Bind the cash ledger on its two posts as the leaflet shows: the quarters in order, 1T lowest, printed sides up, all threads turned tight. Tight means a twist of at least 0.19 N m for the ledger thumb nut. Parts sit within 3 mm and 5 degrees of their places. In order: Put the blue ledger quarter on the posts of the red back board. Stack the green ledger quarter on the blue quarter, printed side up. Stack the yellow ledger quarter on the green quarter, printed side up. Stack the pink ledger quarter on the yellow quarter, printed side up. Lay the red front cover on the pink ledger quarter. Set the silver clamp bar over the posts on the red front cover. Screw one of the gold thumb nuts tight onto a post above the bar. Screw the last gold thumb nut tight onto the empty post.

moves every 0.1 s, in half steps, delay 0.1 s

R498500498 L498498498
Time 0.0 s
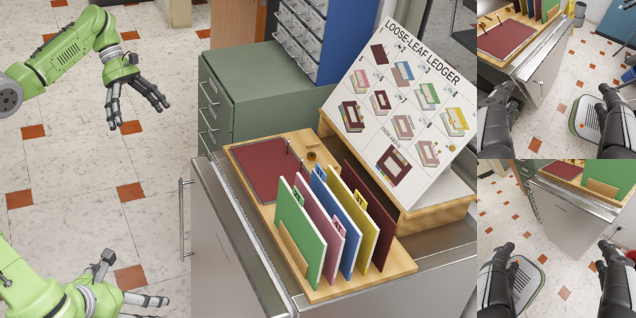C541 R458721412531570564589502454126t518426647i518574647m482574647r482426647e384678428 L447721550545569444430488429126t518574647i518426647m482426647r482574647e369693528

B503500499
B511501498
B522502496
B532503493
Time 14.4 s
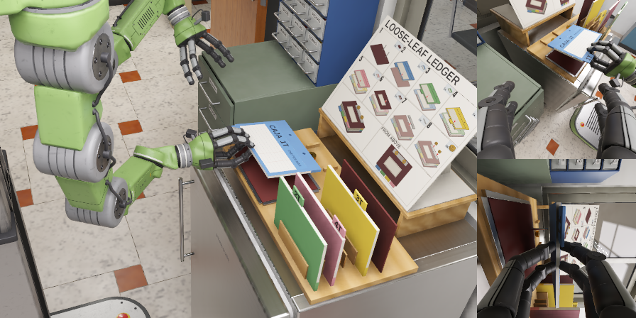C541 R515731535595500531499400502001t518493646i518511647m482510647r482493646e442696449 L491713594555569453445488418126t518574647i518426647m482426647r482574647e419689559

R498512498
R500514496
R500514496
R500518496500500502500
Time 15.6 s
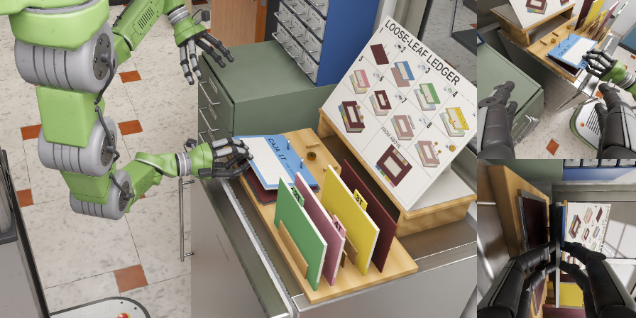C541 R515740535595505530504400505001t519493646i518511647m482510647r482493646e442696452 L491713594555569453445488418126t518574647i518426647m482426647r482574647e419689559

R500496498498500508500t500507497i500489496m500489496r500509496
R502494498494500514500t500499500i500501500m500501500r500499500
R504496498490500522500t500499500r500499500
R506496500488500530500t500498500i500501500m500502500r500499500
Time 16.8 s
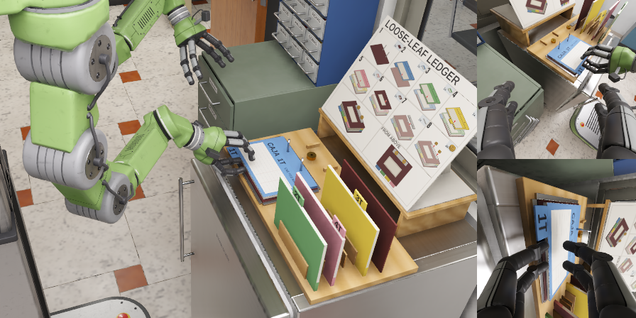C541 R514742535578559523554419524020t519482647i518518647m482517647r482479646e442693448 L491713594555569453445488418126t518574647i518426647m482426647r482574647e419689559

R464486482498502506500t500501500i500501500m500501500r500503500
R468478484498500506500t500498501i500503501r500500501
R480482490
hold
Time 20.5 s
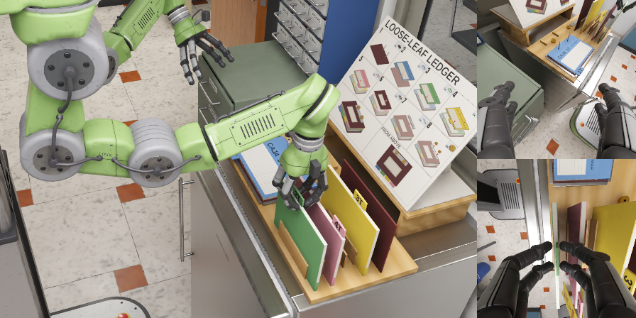C541 R541714470500600500593500536011t519486646i518513646m482513646r482487646e468669449 L491713594555569453445488418126t518574647i518426647m482426647r482574647e419689559

Rt500499500
R498500498498500500500
Rt500504500i500499501m500498500r500503500
Rt500505500i500496500m500495500r500505500
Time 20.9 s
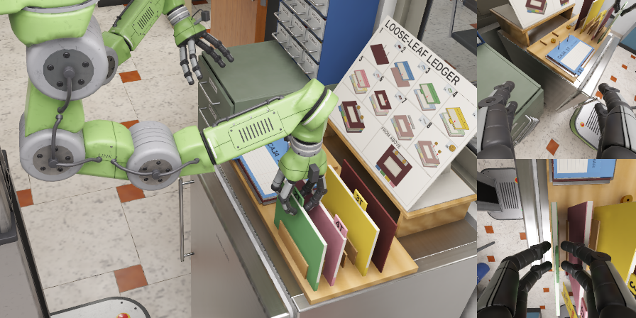C541 R540715470500600499593500536014t519484647i518515646m482515647r482485647e468669449 L491713594555569453445488418126t518574647i518426647m482426647r482574647e419689559

Rt500505500i500496500
Rt500505500i500495500m500495500r500505500
Rt500503500i500495500m500495500r500505500
Rt500501500i500499500m500499500r500501500
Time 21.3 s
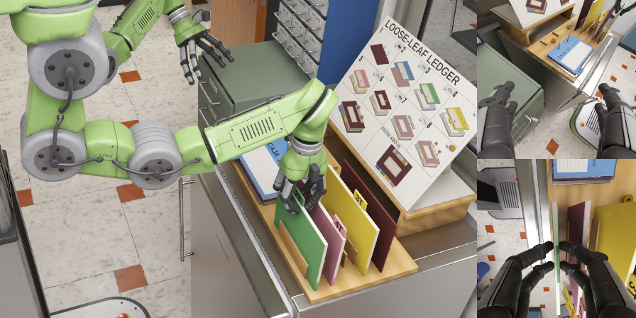C541 R541715470500600499593500536006t519489647i518511647m482511647r482489647e468669449 L491713594555569453445488418126t518574647i518426647m482426647r482574647e419689559

R498500498t500510495i500486493m500485493r500514493
Rt500520489i500474484m500473484r500527484
Rt500526484i500465477m500464476r500535477
Rt500525485i500467478
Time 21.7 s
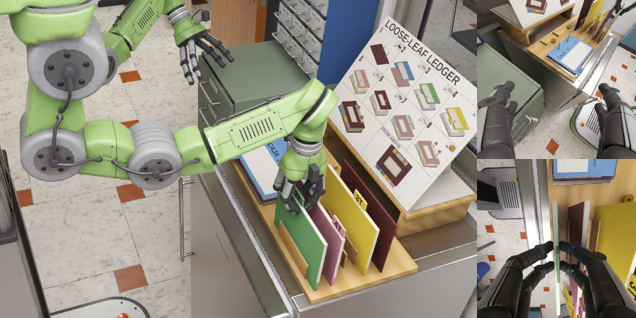C541 R540716470500600499593500536002t519491646i518509646m482509646r482491646e468669449 L491713594555569453445488418126t518574647i518426647m482426647r482574647e419689559

Ri500467479m500466478
Rt500524486r500533479
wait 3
R498480498
R498460498
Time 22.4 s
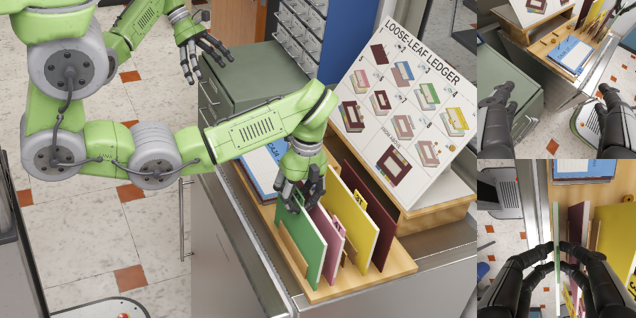C541 R540715470500600499593500536001t519492646i518509646m482509646r482492646e468668449 L491713594555569453445488418126t518574647i518426647m482426647r482574647e419689559

R498436500502500500500
R494420508
R480430534500500498500
R465452566500500496500e488480518
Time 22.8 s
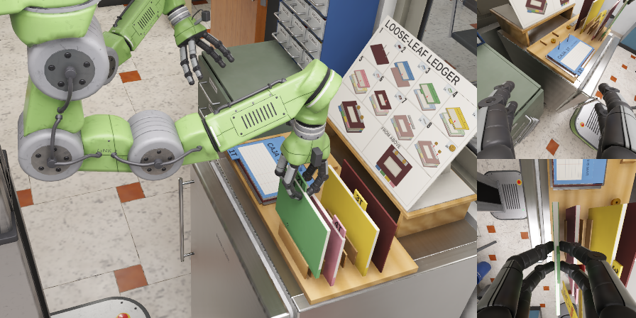C541 R540701472501600500593499535001t519492646i518509646m482509646r482492646e468660450 L491713594555569453445488418126t518574647i518426647m482426647r482574647e419689559

R457474586502500496500e486500524
R455488594502500496500e486504526
R453494596502500496500e486502526
R453496594504500496500 Le500494500
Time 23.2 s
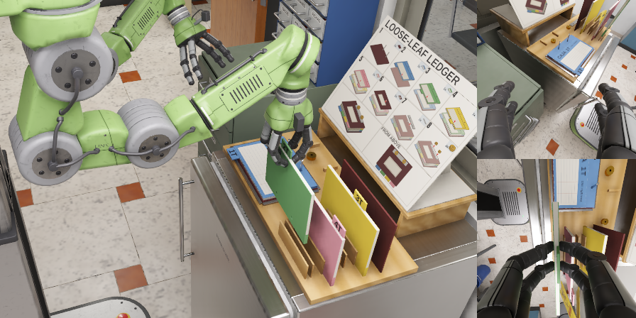C541 R532697488504600501593496536001t519492646i518509646m482509646r482492646e465660454 L491713594555569453445488418126t518574647i518426647m482426647r482574647e419690559

R455496592504500496500
R453496592504500494500
R451498591506500488500
R453498584508498482500e478524522
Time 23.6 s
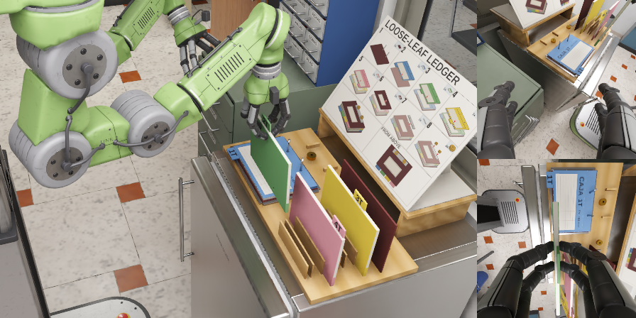C541 R522696510508600502593492535001t519492646i518509646m482509646r482492646e462660460 L491713594555569453445488418126t518574647i518426647m482426647r482574647e419689558

R463500556512498474500e470542504 Le500498500
R472504526514500468500
R480506508516500466500
R484512502514500466500
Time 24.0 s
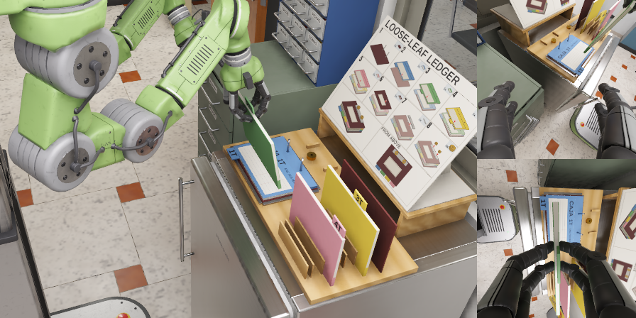C541 R515697524526596510590472534001t519492646i518509646m482509646r482492646e455667461 L491713594555569453445488418126t518574647i518426647m482426647r482574647e419689558

R486514502514500466500
R488518506514500466500
R490520506514500464500
R490522506514500464500
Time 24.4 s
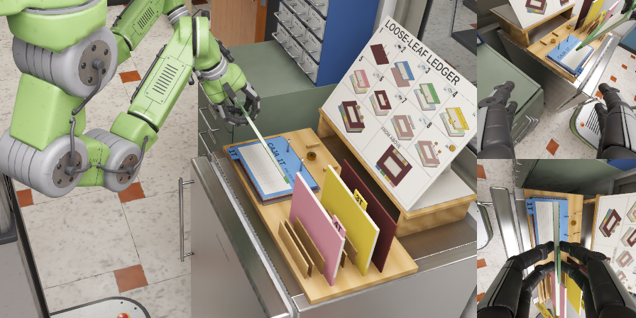C541 R513700525549585519579447530001t519492646i518509646m482509646r482492646e446677452 L491713594555569453445488418126t518574647i518426647m482426647r482574647e419689558

R490524506514500466500
R492526506514500466500
R496530506514500464500
R498532508514500464500
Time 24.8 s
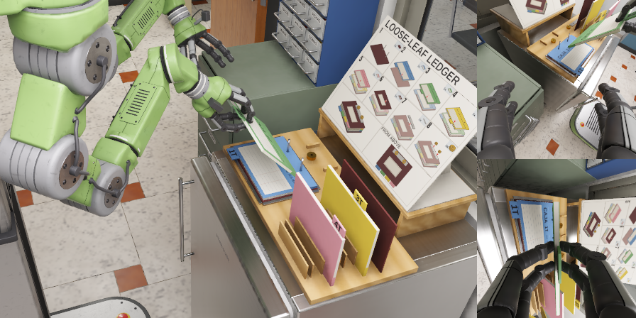C541 R512705528569567526563426524001t519492646i518509646m482509646r482492646e440684442 L491713594555569453445488418126t518574647i518426647m482426647r482574647e419689559

R500532510514500464500
R504534512514500464500
R506538514514498464500
R508538514514498464500
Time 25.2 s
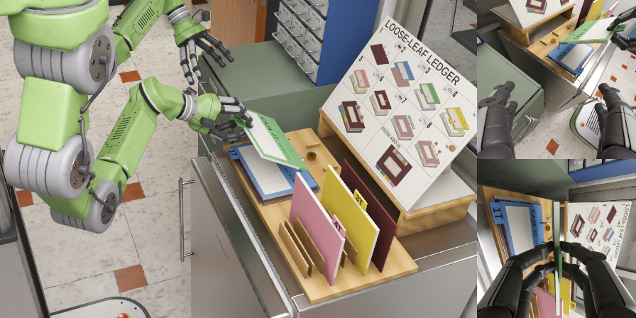C541 R513711531584544531541410516001t519492646i518509646m482509646r482492646e439688437 L491713594555569453445488418126t518574647i518426647m482426647r482574647e419689559

R510538514516500464500
R512540512514500466500
R510546510512500470500
R508550506510500476500
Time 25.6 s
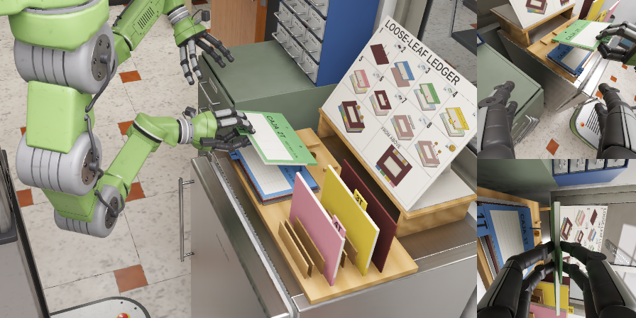C541 R516720535592514535513401505001t519492646i518509646m482509646r482492646e440694441 L491713594555569453445488417126t518574647i518426647m482426647r482574647e419689558

R502544502508500482500
R500532498504500488500
R498516498
hold
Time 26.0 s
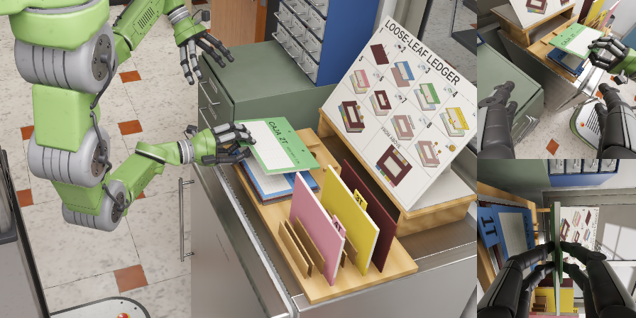C541 R516728536593502536502400501001t519492646i518509646m482509646r482492646e441695445 L491713594555569453445488417126t518574647i518426647m482426647r482574647e419689558

Rt500523487i500466477m500466477
hold
R500500496
R502508496500500498500
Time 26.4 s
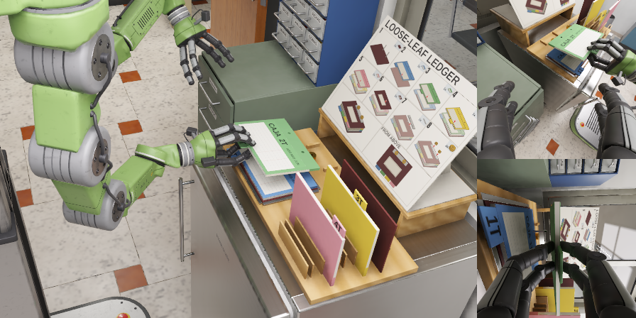C541 R516729536593502536502400501001t519492646i518509646m482509646r482492646e441695445 L491713594555569453445488418126t518574647i518426647m482426647r482574647e419689558

R504514498498500496500
R502514498
R500512498
R500514498
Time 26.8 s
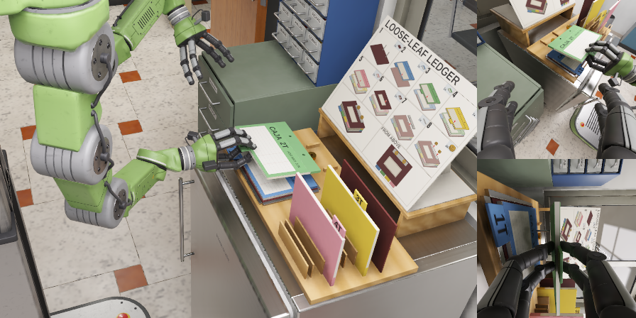C541 R517732536593501536501400502001t519492646i518509646m482509646r482492646e441696447 L491713594555569453445488418126t518574647i518426647m482426647r482574647e419689559

R500512498
R500512496498500502500
R500514498498500506500
R500514498498500508500
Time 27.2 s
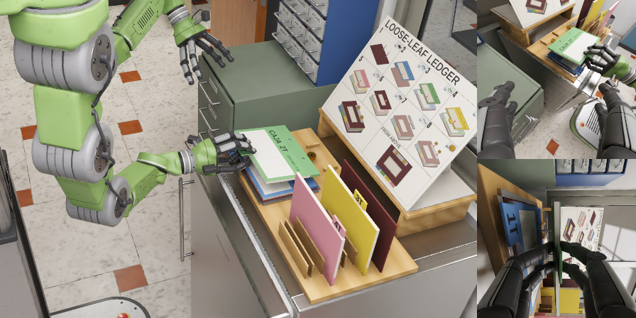C541 R517736536593503536502400503001t519492646i518509646m482509646r482492645e442696448 L491713594555569453445488418126t518574647i518426647m482426647r482574647e419689558

R502512498498500508500
hold
R500500498
hold
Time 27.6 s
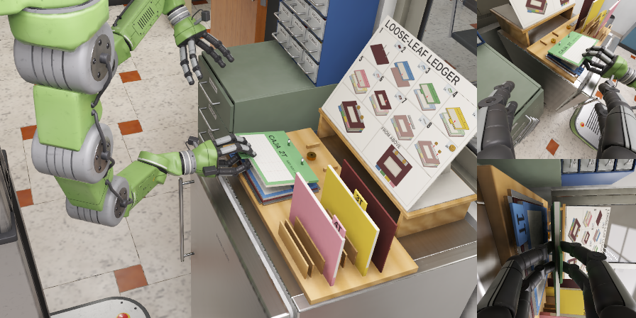C541 R517738536593507535506400504001t519492646i518509646m482509646r482492646e442696448 L491713594555569453445488418126t518574647i518426647m482426647r482574647e419689559

hold
R502496498496500506500t500517491i500473485m500473485r500525486
R502496498494500516500t500506497i500490496m500490496r500509496
R504496498490500524500t500499500i500501500m500501500r500500501
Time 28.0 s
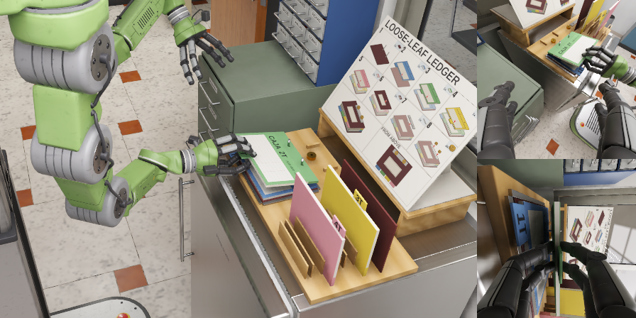C541 R517738536593512535510401506002t519492646i518509646m482509646r482491646e442696448 L491713594555569453445488418126t518574647i518426647m482426647r482574647e419689558

R508496500488500530500t500499500m500501500r500499500
R510498502486500534500t500499500i500502500m500502500r500499500
R510500502486500534500t500498500i500502500m500502500r500499499
R506502500486500534500t500495500i500505500m500506500r500496499
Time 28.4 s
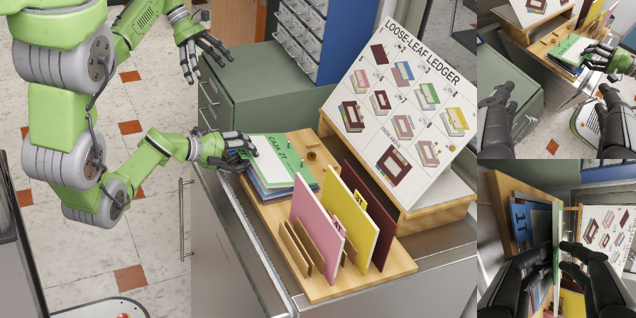C541 R519739536586539532535408516007t519489646i518512646m482511646r482488646e441693445 L491713594555569453445488418126t518574647i518426647m482426647r482574647e419689559

R498502498488500534500t500493500i500506500r500494500
R488502496490500530500t500494500i500504500m500505500r500494500
R478500492490500524500t500496500r500496500
R468498486492500516500t500498500
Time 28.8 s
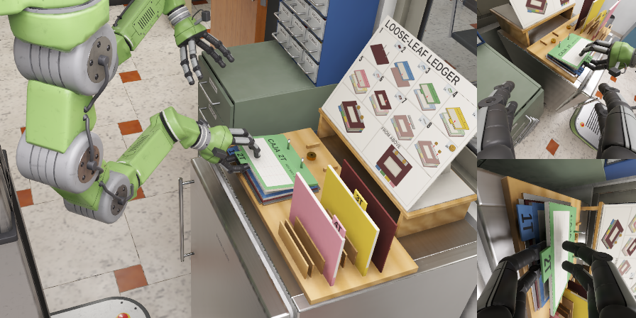C541 R516740536575559528555419523020t519481646i518517646m482517646r482481647e442691446 L491713594555569453445488418126t518574647i518426647m482426647r482574647e419689558

R462494482496500510500m500499500
R462486482498500508500t500505498i500494498m500493498r500508498
R468478486t500511496i500487495m500486495r500515495
R482482490498500502500t500514495i500482493m500482493r500520493
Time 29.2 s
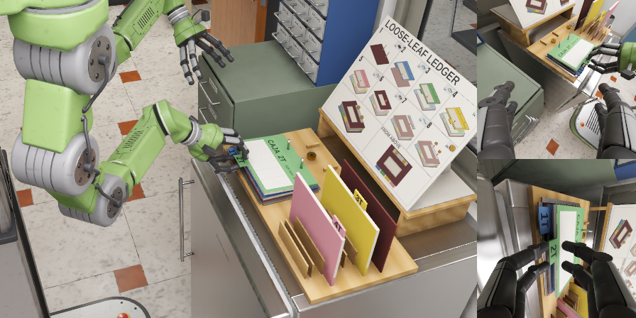C541 R509738533572564528559423525016t519483646i518515645m482514645r482483646e441690443 L491713594555569453445488418126t518574647i518426647m482426647r482574647e419689558

Rt500498502i500505502m500506502r500496502
hold
hold
R508488492500500504500
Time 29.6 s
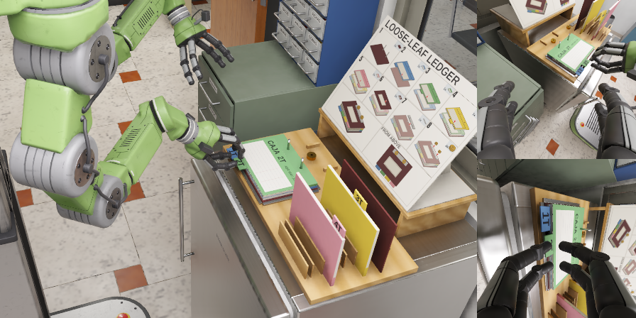C541 R508737532571565527560424525013t519484646i518514646m482514646r482485646e440689442 L491713594555569453445488418126t518574647i518426647m482426647r482574647e419689559

R520474484498500508500
R536458476496502510500
R548444470496502514500
R556434463494500518500i500501500
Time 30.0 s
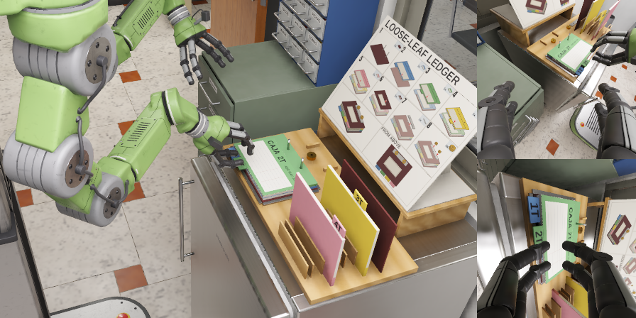C541 R515729528566571525566429526018t519483647i518517646m482517647r482482647e441687442 L491713594555569453445488418126t518574647i518426647m482426647r482574647e419689559

R562430461492500520500
R566428459492502520500
R568430455492502520500
R567436449492502522500
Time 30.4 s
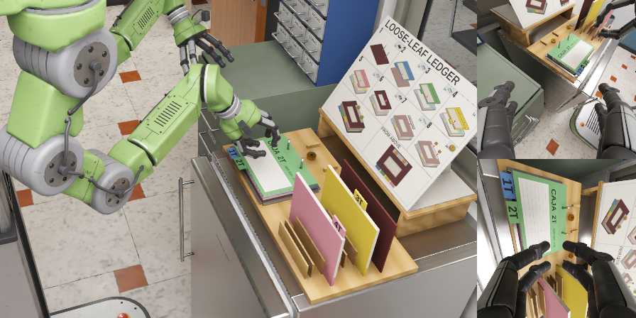C541 R527716520556580522574440530019t519483647i518518646m482517647r482482647e444684447 L491713594555569453445488418126t518574647i518426647m482426647r482574647e419689559

R567442443492502522500
R569452437490502524500
R569460433490500524500
R569468429490500524500
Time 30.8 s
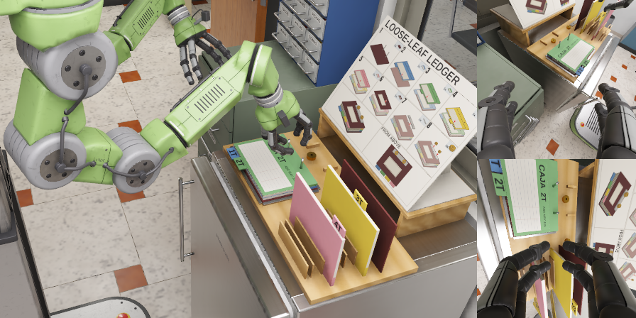C541 R542704507541590516584456532019t519483647i518518646m482517647r482482647e456676454 L491713594555569453445488418126t518574647i518426647m482426647r482574647e419689558

R567478425490502524500
R565488419490502524500
R563494417490500524500
R563500417490500524500
